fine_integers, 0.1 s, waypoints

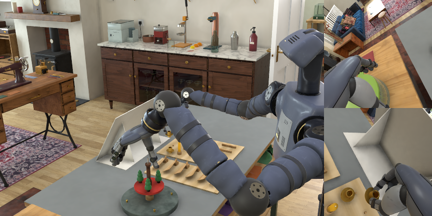R 521 -628 112, 0 0 -100, 100 1 0, 7, tips 15 29 124, 16 58 126, 7 44 64, -10 41 57, -21 40 52. L 610 225 392, 0 0 -100, -94 34 0, 96, tips 15 12 123, 21 -106 124, 4 -106 125, -13 -107 122, -28 -104 102. Base. Camera 511 1235 930, 2 -94 -35, -100 -1 -3
52067,-62759,11216,22090,22303,-26,692,1511,2901,12430,1648,5776,12603,654,4412,6416,-1004,4099,5738,-2116,3995,5210,61029,22511,39160,18006,-25731,17,9600,1509,1200,12309,2107,-10566,12423,401,-10620,12530,-1251,-10690,12154,-2812,-10438,10221,0,0,0

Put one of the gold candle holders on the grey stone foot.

55720,-57665,13394,22857,21520,-28,0,1676,4496,11964,1880,4246,12068,654,4512,6216,-1044,4134,5691,-2055,3965,5231,61024,22518,39164,18003,-25730,26,9600,1509,1198,12309,2107,-10566,12423,401,-10619,12530,-1251,-10691,12154,-2812,-10438,10221,15,-13,6
